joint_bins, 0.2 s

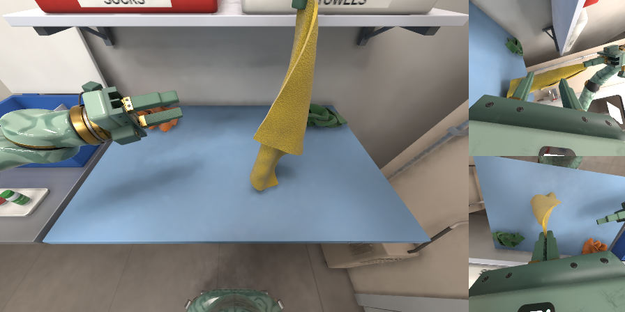R joints 147 16 -92 67 -115 149 -23, 495 -92 1207, 0 0 -100, -34 94 0, 3. L joints 90 75 -79 133 -6 10 146, 483 121 1053, 41 -91 0, -46 -20 87, 51. Torso joints 201. Base. Head 0 50. Camera 207 0 1228, 64 0 -77, 0 -100 0

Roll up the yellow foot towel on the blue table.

128 128 128 128 128 128 128 0 128 128 128 128 128 128 128 118 128 128 128 128 128 128
